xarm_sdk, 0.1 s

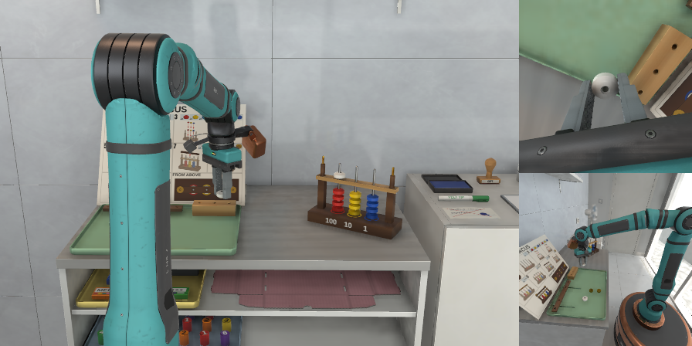R 651 70 92, 0 0 -100, 58 82 0, 29. Camera -658 -412 599, 91 27 -31, 28 -96 0
arm.set_servo_cartesian([651.1, 70.4, 92.3, 180.0, -0.1, 144.6])
arm.set_gripper_position(222)

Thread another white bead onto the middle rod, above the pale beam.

arm.set_servo_cartesian([665.4, 15.2, 133.1, 180.0, -0.1, 148.7])
arm.set_gripper_position(3)
